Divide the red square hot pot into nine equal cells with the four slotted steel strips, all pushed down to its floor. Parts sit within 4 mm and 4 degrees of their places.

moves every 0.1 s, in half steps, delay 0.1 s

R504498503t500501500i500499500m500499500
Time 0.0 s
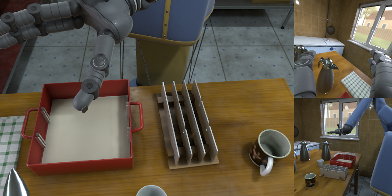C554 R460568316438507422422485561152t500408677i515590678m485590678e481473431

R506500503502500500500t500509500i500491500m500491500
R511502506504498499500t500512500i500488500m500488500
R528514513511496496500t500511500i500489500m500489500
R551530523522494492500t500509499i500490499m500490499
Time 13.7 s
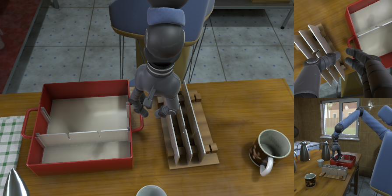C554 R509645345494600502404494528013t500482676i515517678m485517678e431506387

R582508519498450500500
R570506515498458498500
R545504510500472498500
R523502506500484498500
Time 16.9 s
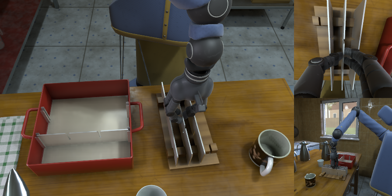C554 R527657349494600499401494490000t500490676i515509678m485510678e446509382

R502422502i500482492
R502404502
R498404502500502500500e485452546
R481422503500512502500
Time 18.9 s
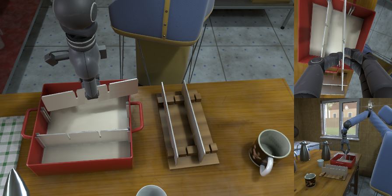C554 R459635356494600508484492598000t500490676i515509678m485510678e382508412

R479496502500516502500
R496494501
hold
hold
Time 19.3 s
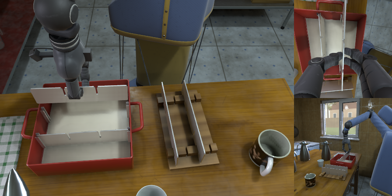C554 R454635356494599508495492600000t500490676i515509678m485510677e380508413

hold
hold
hold
hold
R502502502500502502500
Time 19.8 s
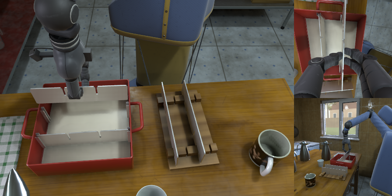C554 R454635356494599508494492599000t500490676i515509678m485510677e380508413

R501510504498502502500
R501516504
R504516503
R506512503
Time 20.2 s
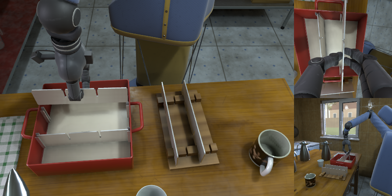C554 R453639357493600507495492600000t500490676i515509678m485510677e379510412

R508506501
R506504503500500498500
R502506502499500494500
R500508502499500494500
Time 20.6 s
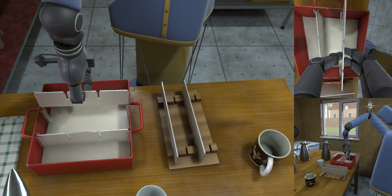C554 R454641357495600507495493600000t500490676i515509678m485510677e377512411

R500510502501500494500
R500512500
R500518500e493514495
R502524502e496516491
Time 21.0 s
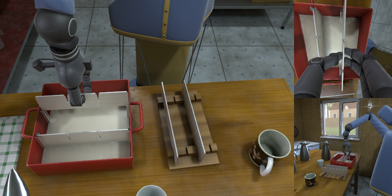C554 R453645357498600508495492600000t500490676i515509678m485510677e375515410

R502530502e495520485
R502536502e493524480
R502542500e494528479
R502538500e495526481
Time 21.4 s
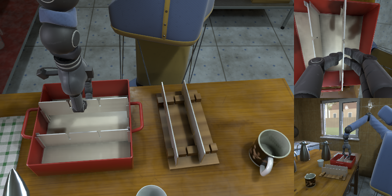C554 R453654357498600508495492600000t500490676i515509678m485510677e375520406

R502530502e495522485
R504520503e494516489
R504514503e495514493
Re494510497
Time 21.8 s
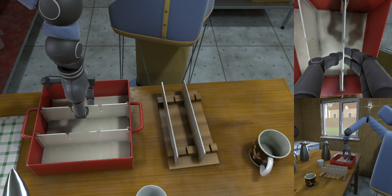C554 R453660357498600508495492600000t500491676i515509678m485510677e375523403

R502500502
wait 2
R502502502t500511495i500491496m500491496
R502500502t500501500i500499500m500499500
Rt500498500i500501500m500501500
R502498502t500497500i500503500m500503500
R502496502t500497500i500504500m500504500
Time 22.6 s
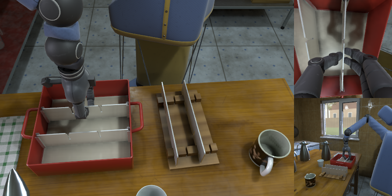C554 R453660357498600508495492600001t500488677i515511678m485512678e374523403

R502494500t500494500i500506500m500506500
R504486501m500504500
R504476503
R504454503e500474522
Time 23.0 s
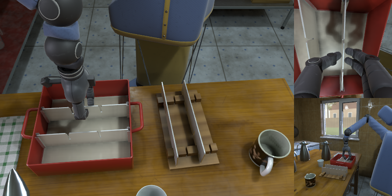C554 R453658357498600508495492600012t500483677i515516678m485517678e374522405

R506434501498496502500e507462530
R521430498495488503500e520456522
R535442496493478507500
R554464494488466510500
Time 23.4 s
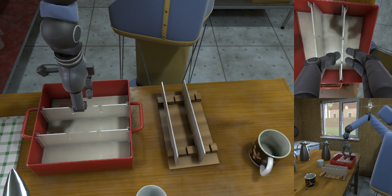C554 R456646356496600505489495599013t500482677i515517678m485517678e379513409

R569484492483456513500
R575496491481452515500e585464469
R575498491481450515500e589466471
R574500493481450515500e584472473
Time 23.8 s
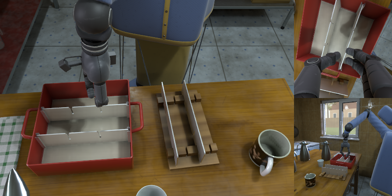C554 R469643354487599490459504591013t500482677i515517678m485517678e398504403

R576502494479448514500e582478474
R574504493479448514500e580482476
R572508493481450515500e578486476
R575510491481450513500e576492473
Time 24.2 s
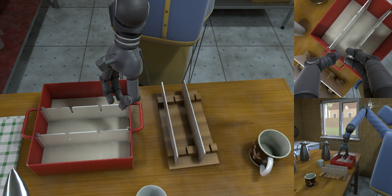C554 R485643352483594470427508568013t500482677i515517678m485517678e417499398

R575514491479450513500e574498473
R572516493479450514500e572502473
R572518493481450515500e570508472
R573516491481450513500e564510473
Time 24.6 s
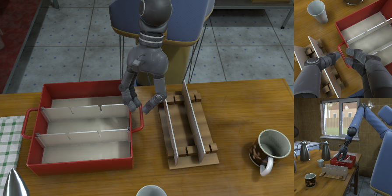C554 R500647349488587452407506535013t500482677i515517678m485517678e434499393

R571514491479450513500
R562514493482454511500
R552512495486462510500
R533506496491476506500
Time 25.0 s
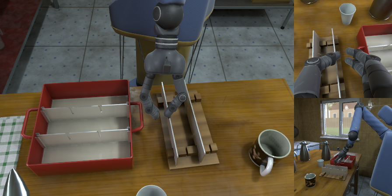C554 R514650346499579439400499501013t500482677i515517678m485517678e445502388

R518502499493488503500
hold
hold
R502498500
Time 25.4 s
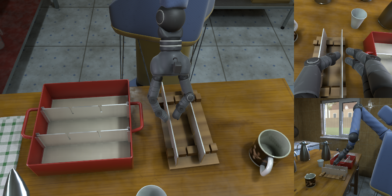C554 R518651346502577436400497493013t500482677i515517678m485517678e447503387

hold
R504498501
hold
R504498501
R504498501
hold
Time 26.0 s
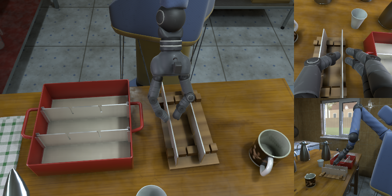C554 R518651346502577436400497493013t500482677i515517678m485517678e447503387

hold
R504506503500498502500
R506514503498498502500
R506528501e522520482
R504538501e523526476
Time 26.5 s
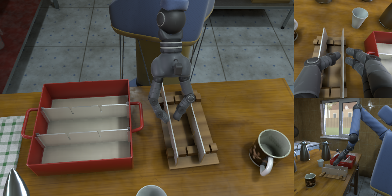C554 R518654346503576435400496492013t500482677i515517678m485517678e450505385

R502534500
R502522502
R500508502
hold
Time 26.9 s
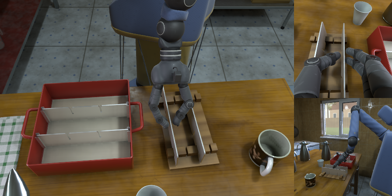C554 R518659346502576435400496492013t500482677i515517678m485517678e453508382

R502498502
hold
Rt500504500i500496500m500497501
R502502502t500505500i500495500m500496501
R502504502t500505500i500495500
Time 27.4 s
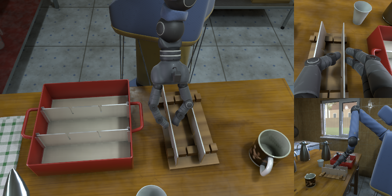C554 R518660346502576435400496492008t500485677i515515678m485515678e453509381

R502504500t500505500i500495500m500494500
R504502501t500505500i500495500m500494500
Rt500505500i500495500m500494500
Rt500504498i500497498m500497498
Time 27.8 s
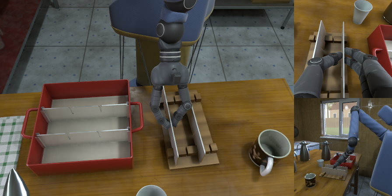C554 R518660346502576435400496492000t500488677i515511679m485511679e454509381

Rt500513493i500490495m500490494
Rt500521488i500484492m500484491
Rt500522487i500483491m500483491
R502496502t500522488i500482492m500482492
